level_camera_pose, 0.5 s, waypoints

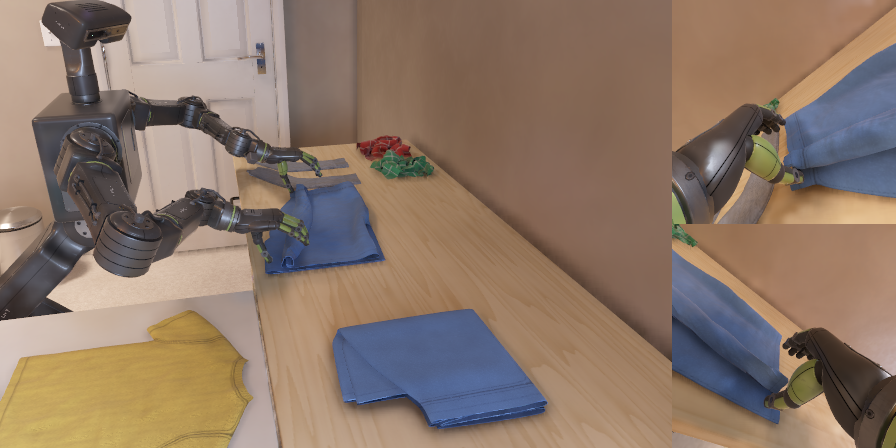R -125 591 1187, 47 88 9, 86 -48 17, 81, tips 15 -1 125, 21 97 126, 4 92 126, -13 94 123, -27 94 107. L -105 589 1627, 45 89 10, -87 46 -18, 79, tips 15 1 125, 21 -96 126, 4 -92 127, -13 -95 122, -28 -97 106. Base. Camera 1423, -1 41 91, 100 2 0
R469648547547588509586452517081t500500500i500500500m500500500r500500500l500500500 L474647657545589510413546482079t500500500i500500500m500500500r500500500l500500500 B500500500

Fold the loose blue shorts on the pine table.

R469645550514599502597486520096t500489498i500509499m500514498r500513499l500510495 L472644651512599503403512479096t500512498i500491498m500486498r500489500l500493496
